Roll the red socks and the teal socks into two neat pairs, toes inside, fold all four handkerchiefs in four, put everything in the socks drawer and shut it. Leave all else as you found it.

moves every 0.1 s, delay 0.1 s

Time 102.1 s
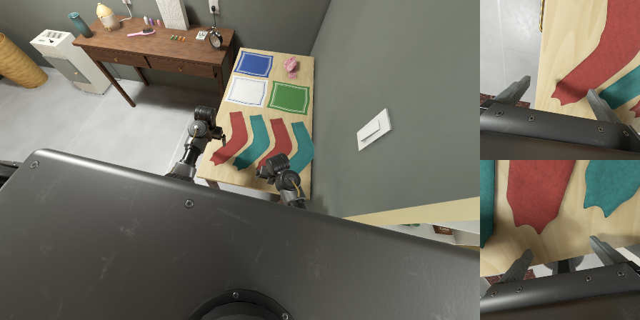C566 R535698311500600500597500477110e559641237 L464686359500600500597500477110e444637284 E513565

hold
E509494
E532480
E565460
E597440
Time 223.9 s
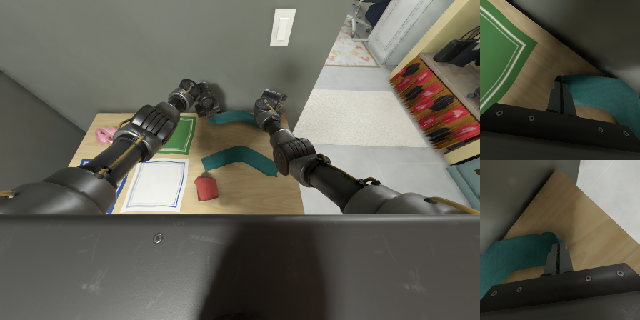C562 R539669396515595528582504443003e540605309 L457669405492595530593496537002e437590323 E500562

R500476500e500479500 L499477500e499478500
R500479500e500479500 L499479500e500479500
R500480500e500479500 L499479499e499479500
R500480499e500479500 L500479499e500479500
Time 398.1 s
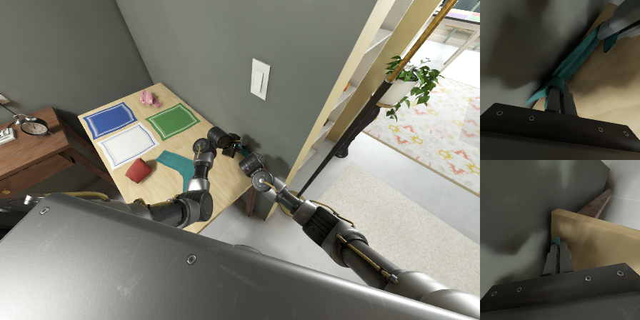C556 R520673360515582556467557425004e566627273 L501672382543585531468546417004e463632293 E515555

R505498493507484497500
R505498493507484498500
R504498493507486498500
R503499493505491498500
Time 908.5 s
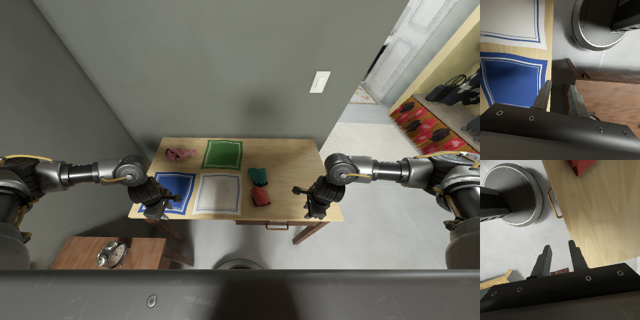C552 R572673311499600500517500599034e626581303 L422673311500600500483500401033e366580295 E500552

B498500534
L501499500500501500500 B499500526
B499500518
R501500500 L502500501 B499500509
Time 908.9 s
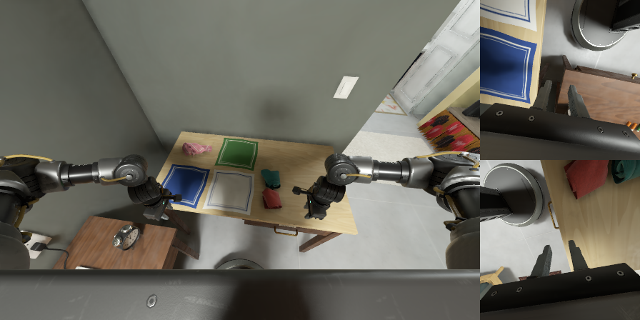C552 R572673311499600500517500599034e627581301 L422673311500600500482500402033e367580297 E500552

hold
R501500499
hold
hold
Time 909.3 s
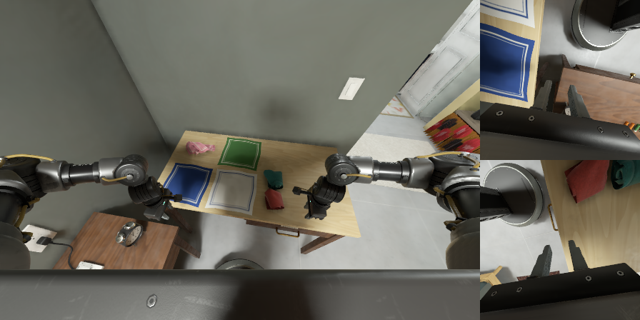C552 R572673311499600500517500599034e627581300 L422673311500600500482500402033e368580297 E500552

L499500500
hold
hold
hold
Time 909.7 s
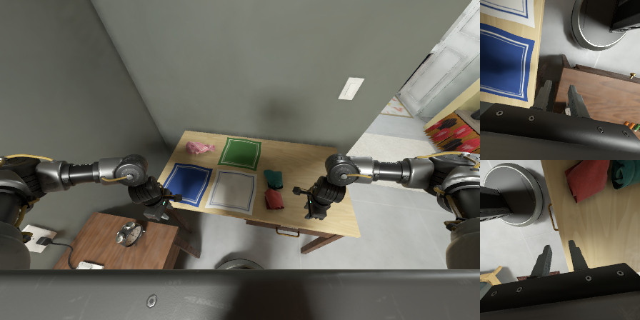C552 R572673311499600500517500599034e627581300 L422673311500600500482500402033e368580297 E500552

B503500501
B513500503
B526500506
B538500507
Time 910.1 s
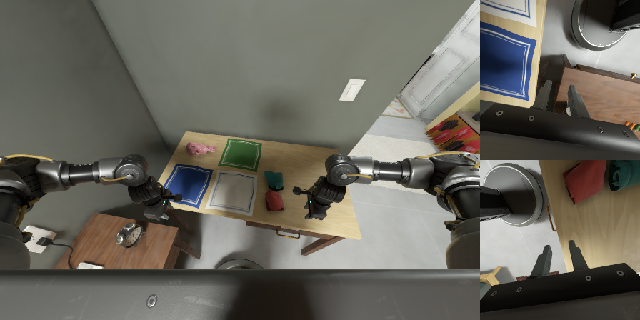C552 R572673312499600501517500599034e627581303 L422673312500600501482501402033e368580300 E500552

B549500509
B556500512
B560501513
B561501514
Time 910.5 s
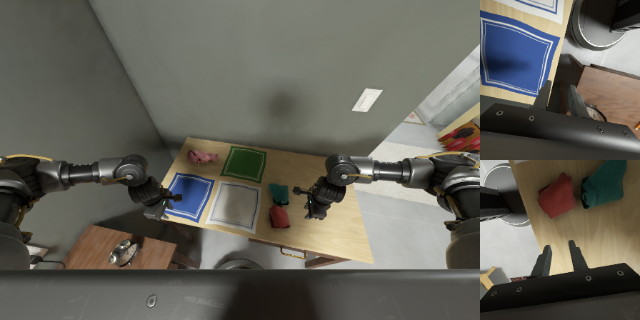C552 R572673310499600500517500599034e627581300 L422673311500600500482500402033e367580297 E500552

B558501512
B551500510
B542500508
B531500507
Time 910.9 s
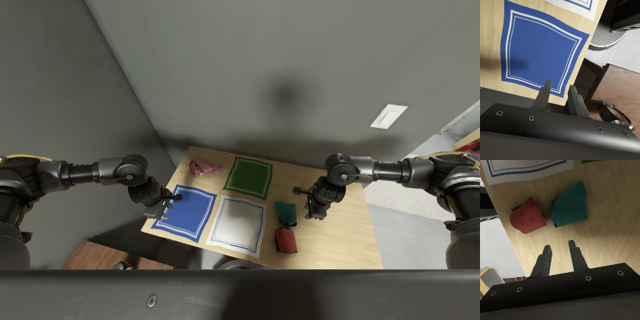C553 R572673310499600499517501599034e627581299 L422673310500600500482500402033e368580296 E500552

B517500505
hold
hold
hold
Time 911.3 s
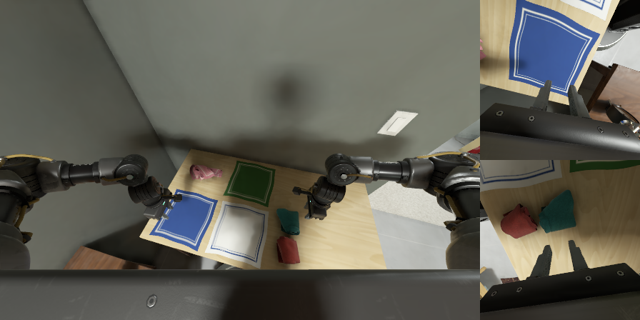C552 R572673311499600500517500599034e627581300 L422673311500600500482500402033e368580297 E500552

hold
hold
R491506506499501500500 L515507511
R481511508 L530513519499501500500
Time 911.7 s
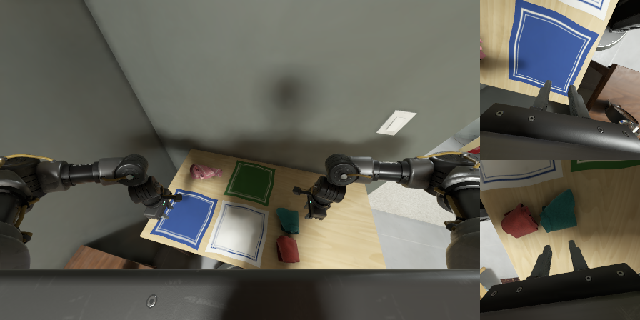C552 R572673311499600500517500599034e627581300 L422673311500600500482500402033e368580297 E500552

R477514510499502500500 L538516523499502500500
R477514512 L539516523499502501500
R477514511500502500500 L538515523
R477514510500502500500 L538515523500501500500
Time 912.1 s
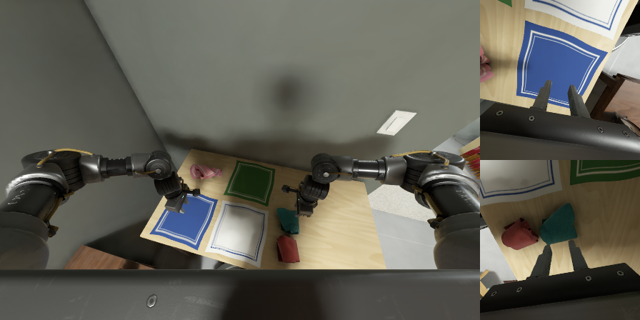C552 R561680316499600498520502598034e616587307 L440681322499600498480498402033e387588309 E500552

R477514510 L537515523500502500500
R477513511499501500500 L537515522500502500500
R477513511499502500500 L537515522499502500500
R477514511499502500497 L538516523e546506513
